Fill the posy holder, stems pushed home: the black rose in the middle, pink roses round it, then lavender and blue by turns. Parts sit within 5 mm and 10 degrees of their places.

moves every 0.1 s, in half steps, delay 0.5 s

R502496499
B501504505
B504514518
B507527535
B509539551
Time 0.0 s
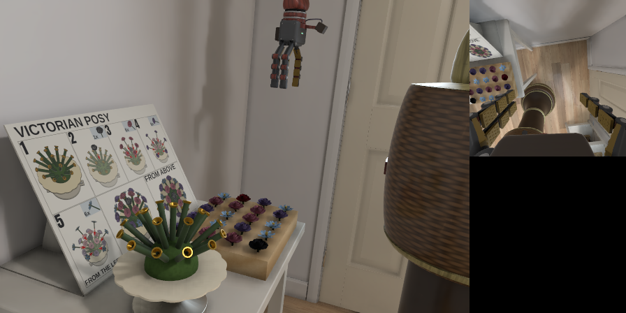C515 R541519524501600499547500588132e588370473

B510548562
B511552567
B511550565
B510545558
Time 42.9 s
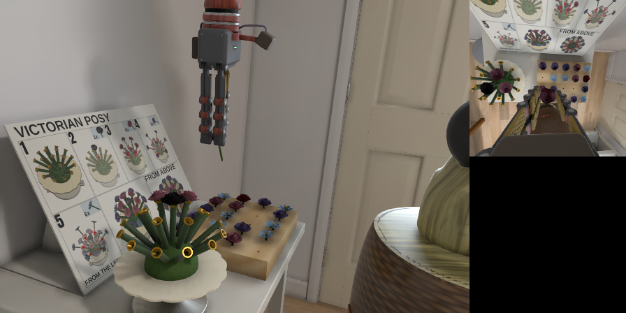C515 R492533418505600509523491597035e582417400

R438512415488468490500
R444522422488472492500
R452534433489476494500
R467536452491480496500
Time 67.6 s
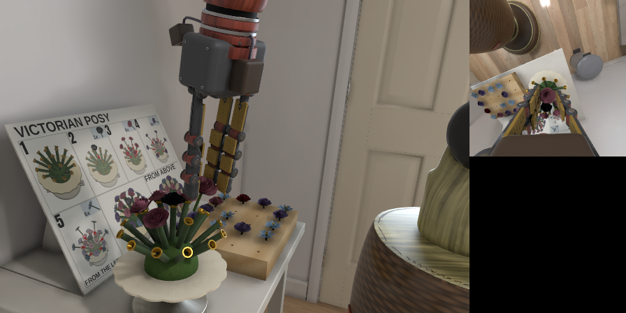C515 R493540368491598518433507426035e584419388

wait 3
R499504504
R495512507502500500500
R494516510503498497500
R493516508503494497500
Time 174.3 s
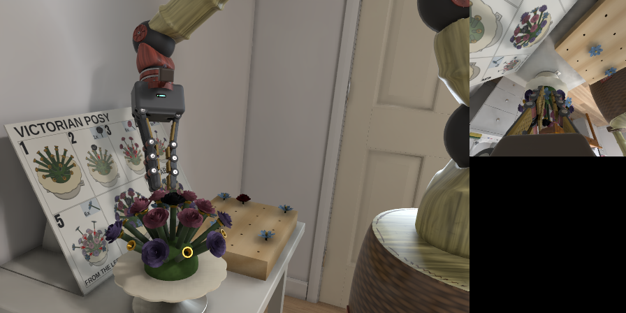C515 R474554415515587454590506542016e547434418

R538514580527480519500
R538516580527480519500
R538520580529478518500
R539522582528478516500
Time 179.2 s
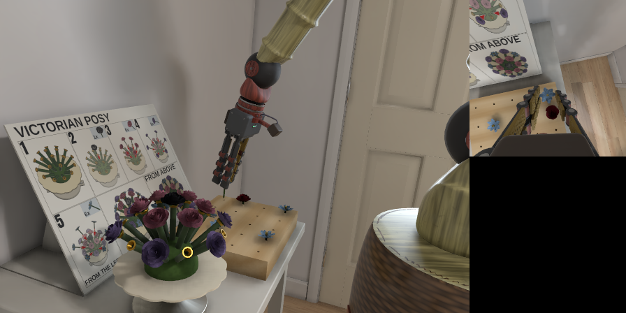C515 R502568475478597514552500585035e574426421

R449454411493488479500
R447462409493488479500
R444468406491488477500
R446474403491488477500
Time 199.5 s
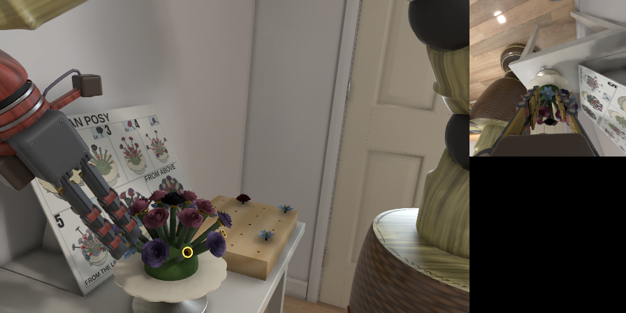C515 R464557361536583542421503562029e528451366

R512510516
R511508514
R511506512
R508504510
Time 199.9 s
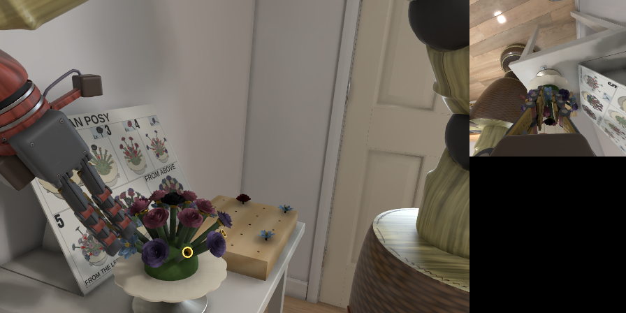C515 R464557361536583542421503562017e528451366

hold
hold
R500490500
R495472495
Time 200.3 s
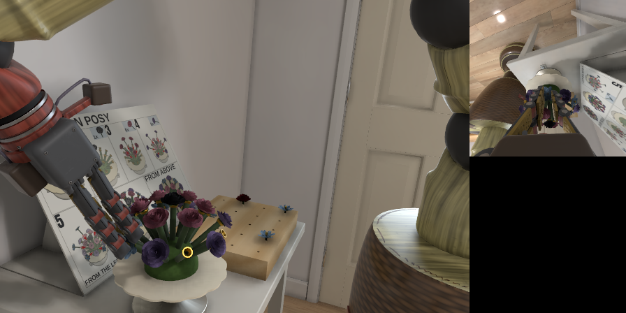C515 R466560364536583542421503562016e529450367

R497440497495498503500
R510414506489498505526
R531408530483496508500
R551420552479494509500
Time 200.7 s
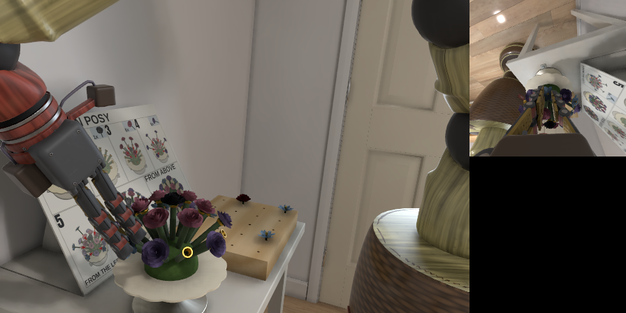C515 R467560364536583542421503562016e529450367

R563438570480494511500
R568456577480494511500
R573474578479494509500
R573484580480494511500
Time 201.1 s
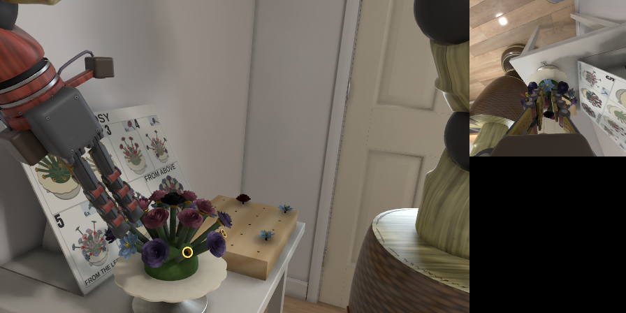C515 R467547364533586538420504560017e538440372

R574496582478492511500
R575504582478492513500
R575514582478492513500
R573522580480492513500
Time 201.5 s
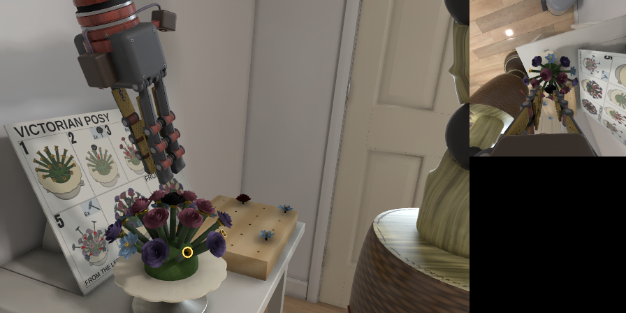C515 R480536379524594525417506556034e559424386

R568534577480492513500
R565544574480492513500
R563556570480494513500
R559564565482494512500
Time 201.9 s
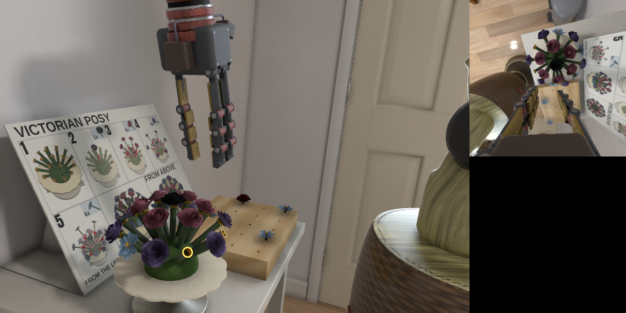C515 R496537396514598510414507550043e582417396

R554576558484492512500
R546584549485492514500
R535586537486494511500
R524578527490496510500
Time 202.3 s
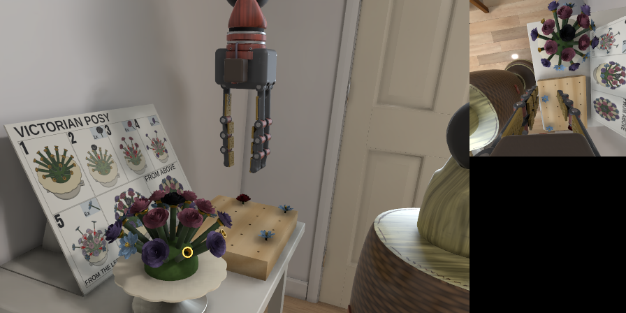C515 R511545411504600495410506544043e594416399

R516556515495496507500
R510532508499498504500
R504514501
R502504500500500500500
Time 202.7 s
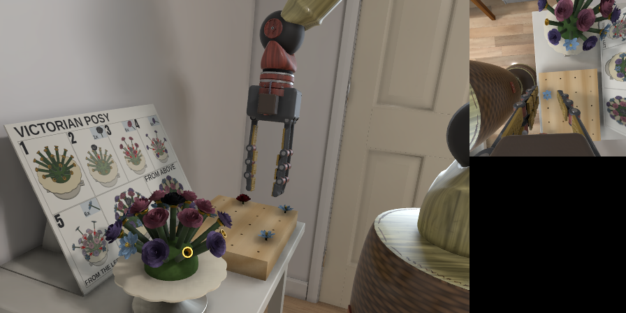C515 R521562423494598481408502539043e589420405

hold
hold
hold
hold
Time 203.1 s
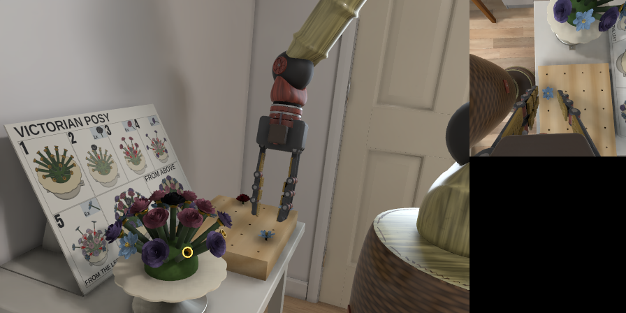C515 R524573426490597476407500537043e585423410

hold
R500498498
hold
R502498500
hold
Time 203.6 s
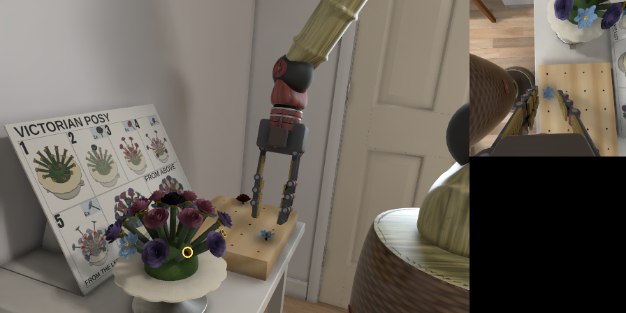C515 R524574426490597476407500537043e584423410

hold
R502514502
R502530502
R502538502
R500532502500500502500
R502524500
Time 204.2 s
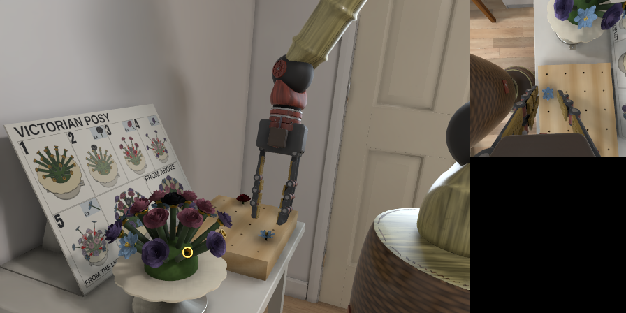C515 R524574425490597476407500537043e584423410

R502510500
R502502500
hold
hold
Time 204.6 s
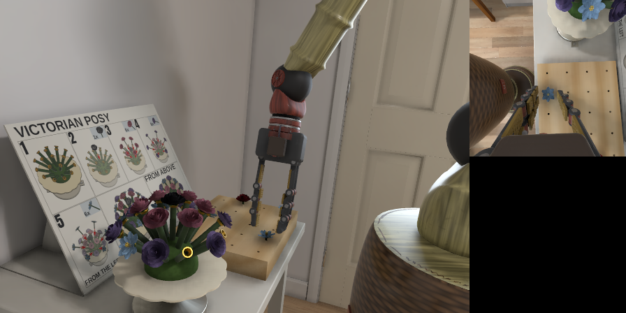C515 R524580426491597476407500537043e579426413

R502498500500500500485
hold
hold
hold
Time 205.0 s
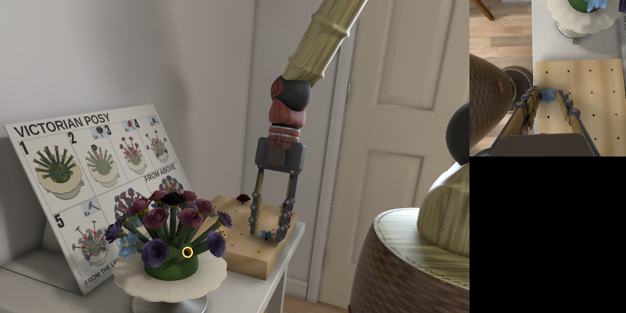C515 R524583426490597476407500537043e578427414

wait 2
R502494502500500500495
R502480502
R502462500
R502432498500498502500
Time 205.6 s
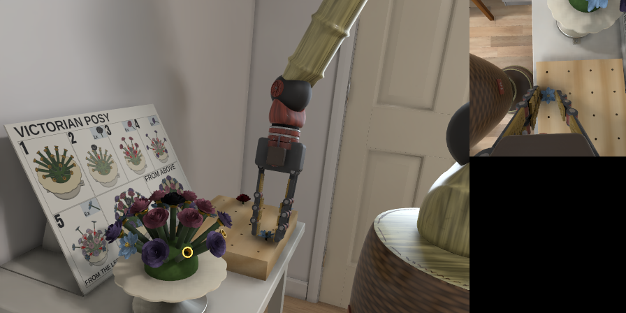C515 R524583425490597476407500537031e577427414

R501404496502496502500
R501388487509492502500
R499388478515486505500
R492390465520480506500
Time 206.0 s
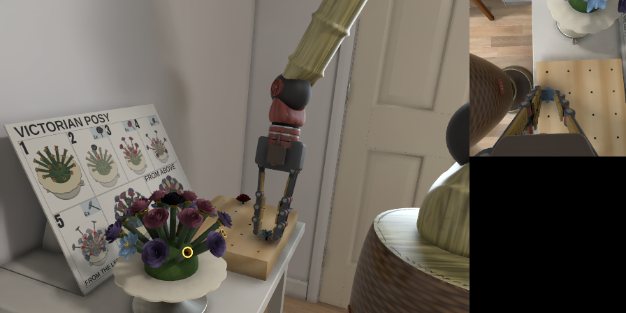C515 R524581426490597476407500537030e580425412

R485396452522478505500
R478404439523476503500
R474416428523476503500
R469428417523476503500
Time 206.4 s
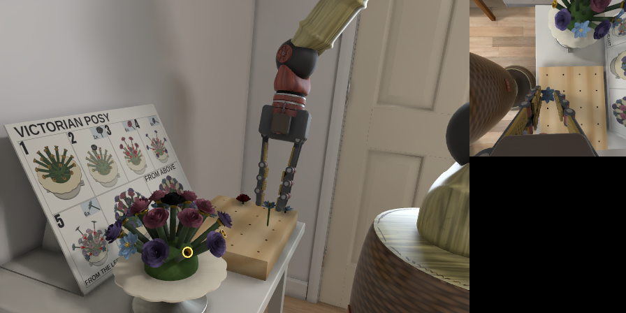C515 R524561424489597481406496533029e599418400

R465440407521476503500
R462454402523476503500
R459470398523476501500
R458486395522476499500
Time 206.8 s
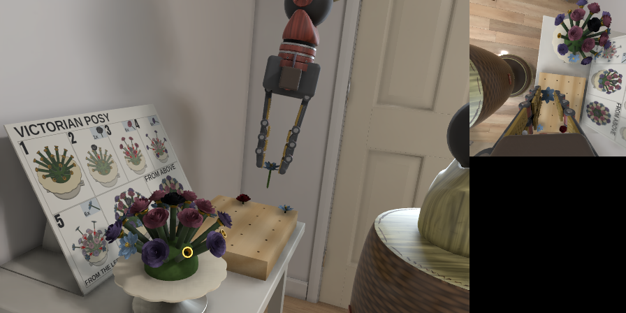C515 R520540413488599497402488516029e616416395

R458498395522476499500
R459514397524476499500
R459530400522478497500
R463548406521480495500
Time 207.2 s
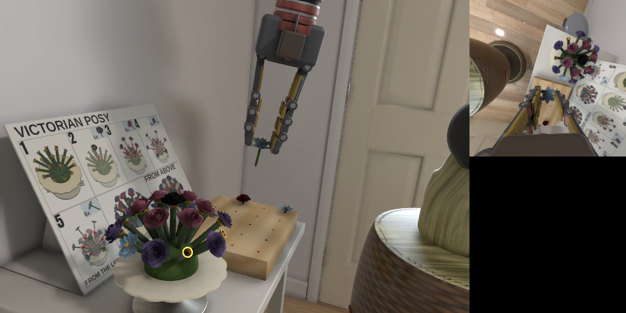C515 R512529394485598514401486496029e614415398

R467560417521480495500
R475570434518482498500
R483572452514486499500
R492556473510490498500
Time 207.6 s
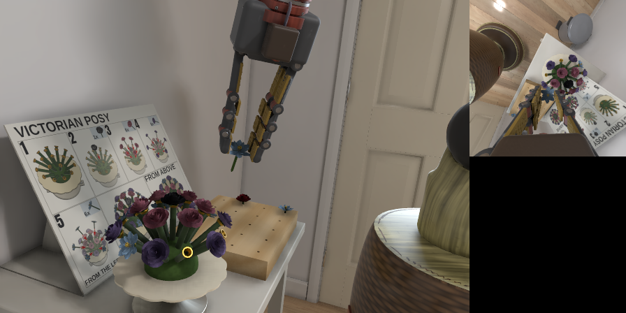C515 R502530372483594529403490477029e595416391

R497536488506494499500
R502516498502496500500
hold
R502498502
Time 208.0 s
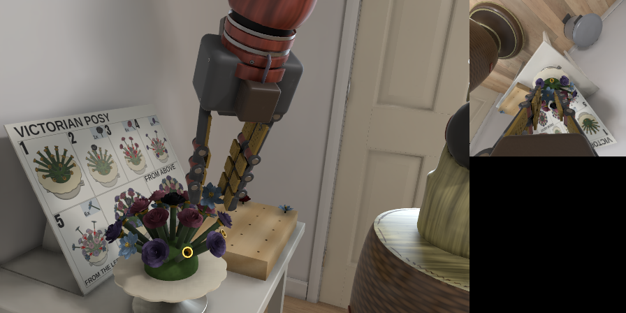C515 R495544355482589542407498464029e577422376

hold
hold
hold
hold
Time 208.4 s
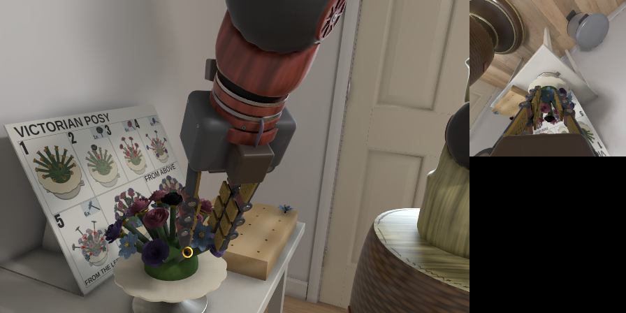C515 R494551353481587545408501460029e573424372

R502496502
hold
hold
R503496503
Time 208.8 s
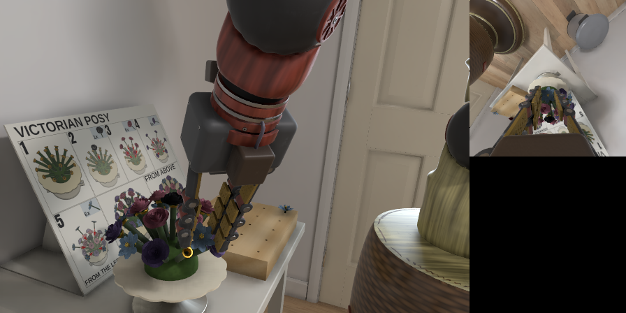C515 R494551353481588545408501460029e573425372

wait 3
R500502508500498502500
R497506515501498504500
R496510519499498504500
R494510520
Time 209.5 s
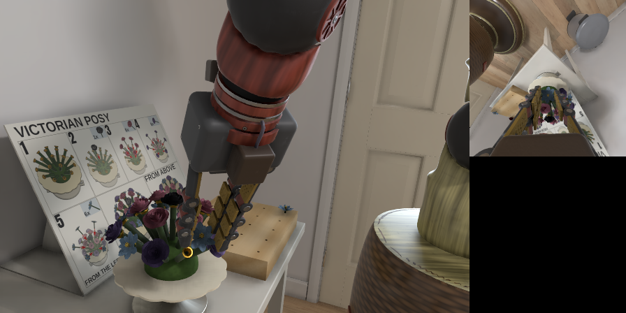C515 R494551353481588545408501460029e573424372

R496510517500500502500
R495512515
R497512513507500503500
R499512513511500506500
R498512511511500506500
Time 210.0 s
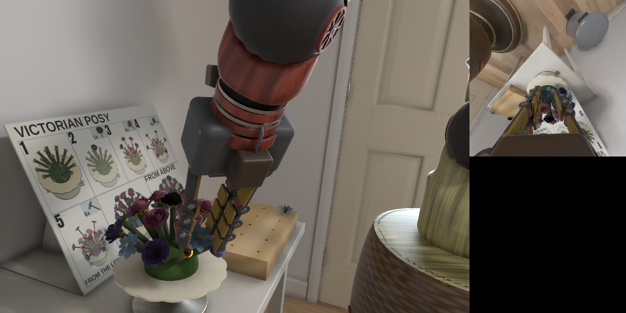C515 R493553356479587544409499459029e573425373

R500512510509500504500
R500506508
hold
R503496503500500500500
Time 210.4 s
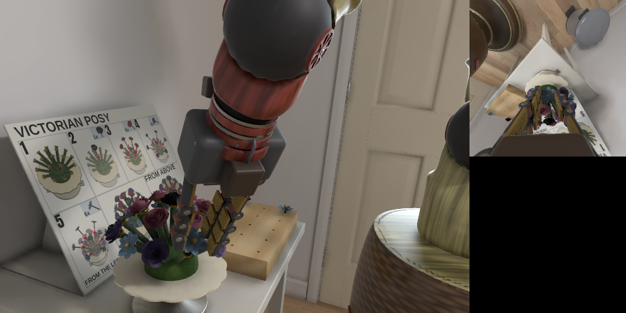C515 R492556359478586547409499459029e571426371

R503496503
R503496503500500500510
R503496503500500500508
hold
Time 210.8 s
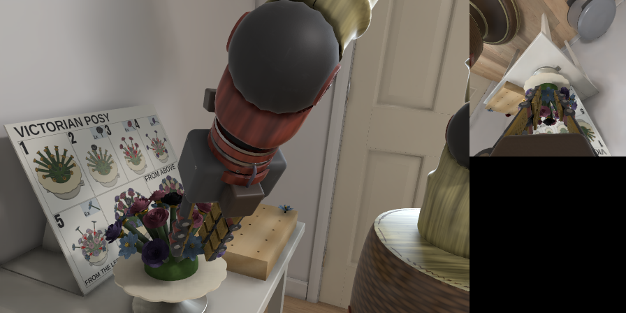C515 R491559360476582551409499459029e569428369

hold
hold
hold
R502496500
R503492495
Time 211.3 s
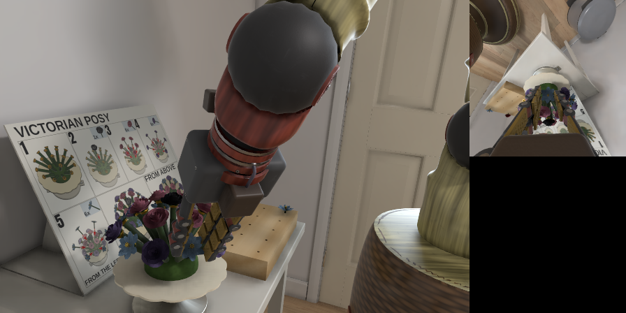C515 R491559360475582551409498458029e569428370

R507490492
R508488490
R507488492
hold
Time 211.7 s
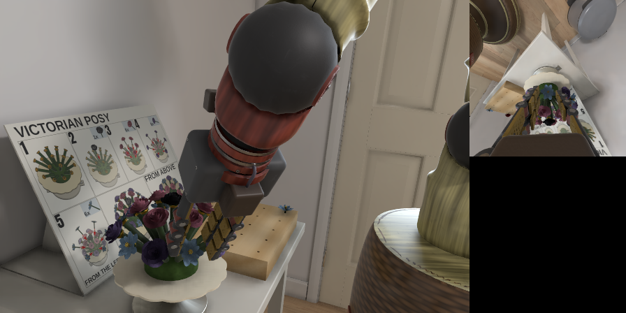C515 R491558360475582551409499459037e569428370

hold
R502498502500500500479
hold
hold
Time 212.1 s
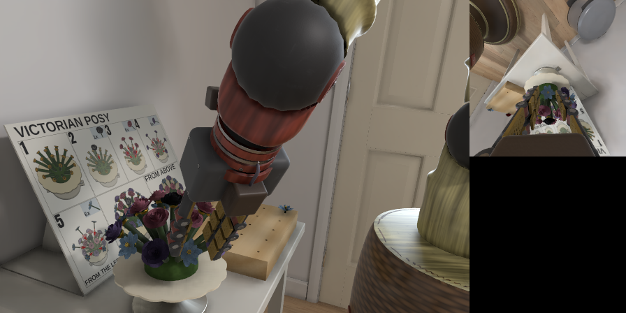C515 R492557358475582551409499459037e570427369

R502496502
hold
hold
hold
hold
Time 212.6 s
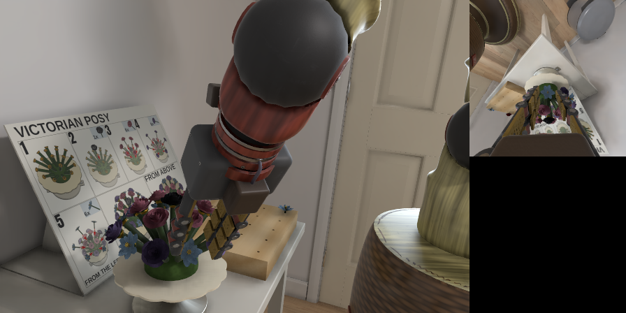C515 R492557358475582552409499459037e570427369

hold
R500502508
R497508515
R494512520
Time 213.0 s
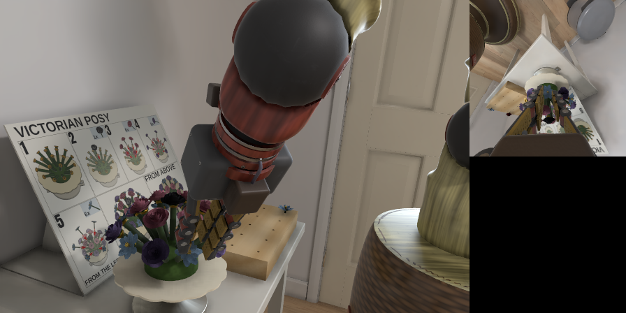C515 R492557358475582552409499459016e570427369

R494510518
R497506513
R500502508
R500502508
hold
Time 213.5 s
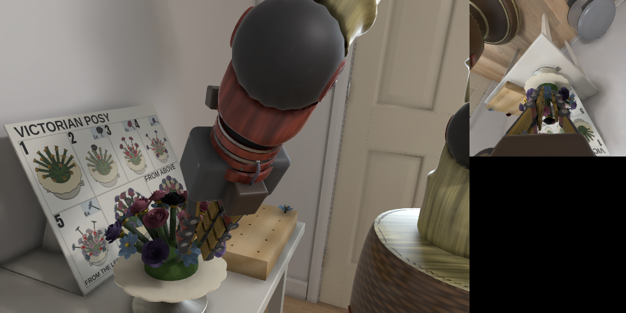C515 R492558360476582551409499459016e569428369

hold
R504488499
R509472494
R516440497494504501500
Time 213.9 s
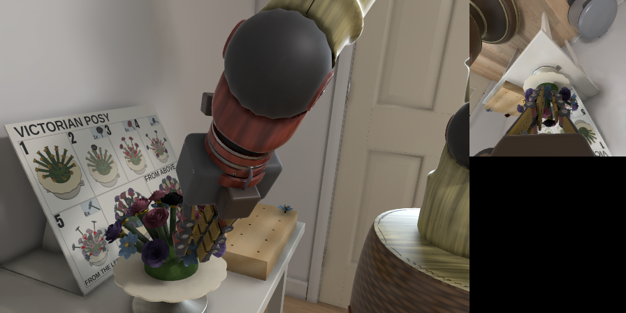C515 R491560361475582551409499459016e568428370

R523416511488506503526
R531410540484508502500
R538422569482510500500
R542440587480512500500
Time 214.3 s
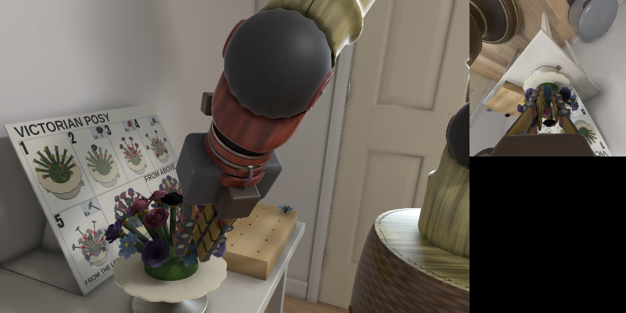C515 R491558361476582551409499459016e570427370

R543456593480512500500
R544468599482512500500
R545476601481512498500
R545484603479514498500
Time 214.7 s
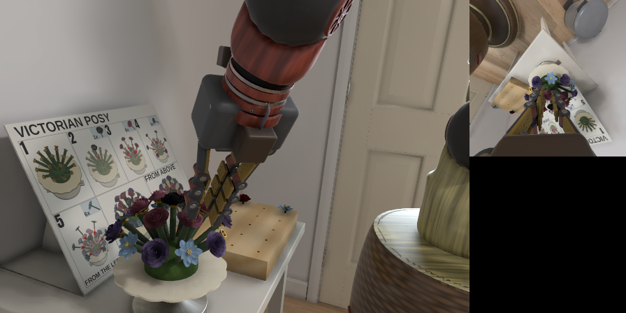C515 R496543366477586545407494463016e585419384

R546490605479514498500
R546498605479514498500
R546504605479516497500
R546512605481516496500
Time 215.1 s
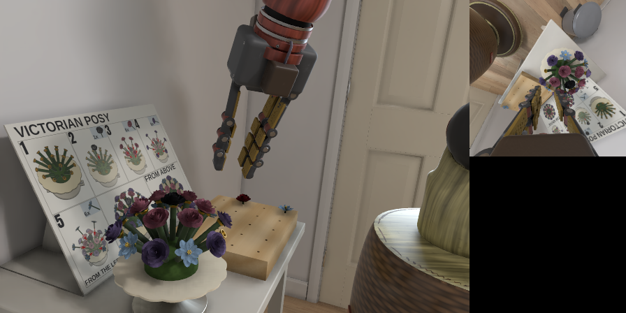C515 R505534386479592533405488472039e605415397

R543516603481516496500
R543524603480514494500
R543530603482514494500
R543540601482514494500
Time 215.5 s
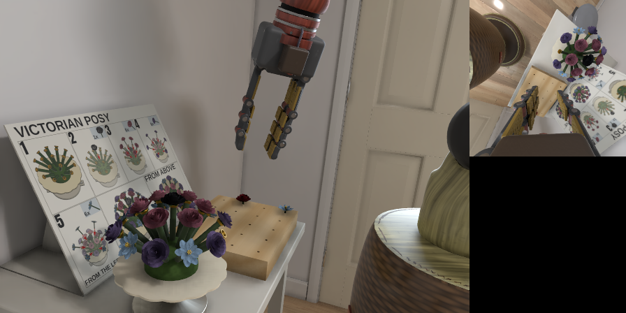C515 R515533407482597518402485484042e619416396

R542546597482516494500
R539556592482514492500
R537564586484514491500
R533578577484512491500
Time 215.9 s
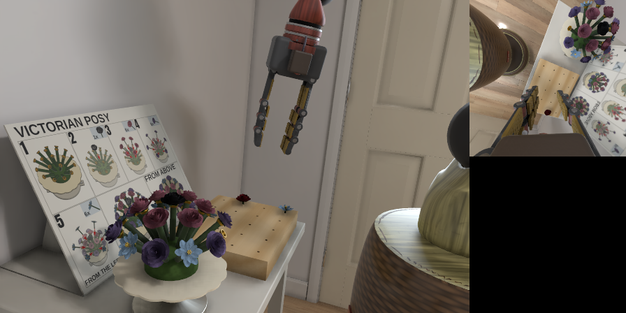C515 R524538429486599502401486497042e615415392

R529584567486512491500
R524584552488510492500
R518578537490510494500
R513558520493506495500
